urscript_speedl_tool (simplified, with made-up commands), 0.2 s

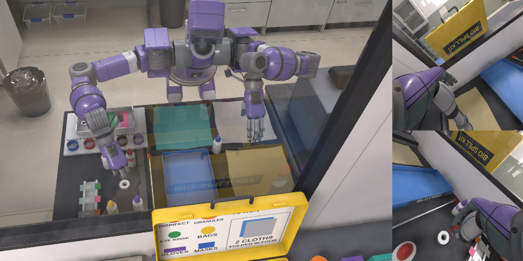R -220 1074 698, 0 100 0, 56 0 -83, 5, tips 15 36 124, 24 57 125, 6 55 125, -10 43 56. L 222 907 793, 0 100 0, -16 0 99, 96, tips 15 12 123, 21 -106 124, 4 -106 125, -13 -107 122. Base. Camera 1169, 4 76 64, 100 -5 0

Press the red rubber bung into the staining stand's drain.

right: speedl(in_tool([-0.001, -0.037, -0.154, 0.00, 0.00, 0.00]), a=5)
right: rq_move(255)
right: set_thumb([0.000, 0.000, 0.000])
right: set_index([0.000, 0.000, 0.000])
right: set_middle([0.000, 0.000, 0.000])
right: set_ring([0.000, 0.000, 0.000])
left: speedl(in_tool([0.000, 0.000, 0.000, 0.00, 0.00, 0.00]), a=5)
left: rq_move(0)
left: set_thumb([0.000, 0.000, 0.000])
left: set_index([0.000, 0.000, 0.000])
left: set_middle([0.000, 0.000, 0.000])
left: set_ring([0.000, 0.000, 0.000])
set_base([0.000, 0.000, 0.00])
